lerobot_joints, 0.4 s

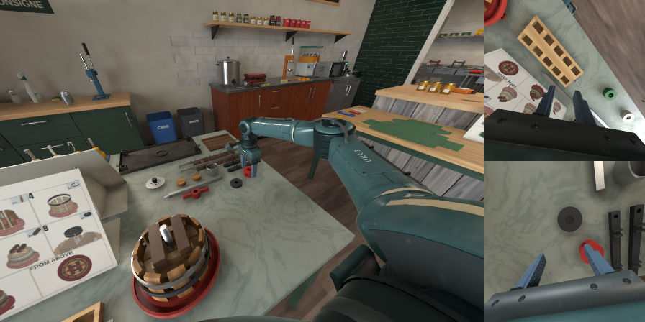R joints 89 41 -102 55 97 -79 -75, 588 -365 84, 0 -1 -100, 100 -2 0, 74. L joints 116 86 -97 118 -79 106 68, 338 398 252, -1 0 -100, -57 82 0, 35. Torso joints 402. Base. Camera 106 -45 528, 71 -42 -57, -51 -86 0
{"right_j1.pos": 89.0, "right_j2.pos": 40.6, "right_j3.pos": -102.4, "right_j4.pos": 55.3, "right_j5.pos": 96.6, "right_j6.pos": -79.2, "right_j7.pos": -74.6, "right_grip.pos": 67, "left_j1.pos": 116.3, "left_j2.pos": 86.3, "left_j3.pos": -97.0, "left_j4.pos": 117.6, "left_j5.pos": -79.0, "left_j6.pos": 106.4, "left_j7.pos": 67.8, "left_grip.pos": 32, "t1.pos": 402.0, "forward.pos": 0.0, "left.pos": 0.0, "turn_left.pos": 0.0}

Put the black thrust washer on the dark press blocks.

{"right_j1.pos": 89.0, "right_j2.pos": 40.9, "right_j3.pos": -102.4, "right_j4.pos": 55.6, "right_j5.pos": 96.6, "right_j6.pos": -79.1, "right_j7.pos": -74.5, "right_grip.pos": 67, "left_j1.pos": 116.4, "left_j2.pos": 86.3, "left_j3.pos": -96.9, "left_j4.pos": 117.8, "left_j5.pos": -78.9, "left_j6.pos": 106.5, "left_j7.pos": 68.1, "left_grip.pos": 32, "t1.pos": 402.0, "forward.pos": 25.8, "left.pos": 46.4, "turn_left.pos": -0.1}
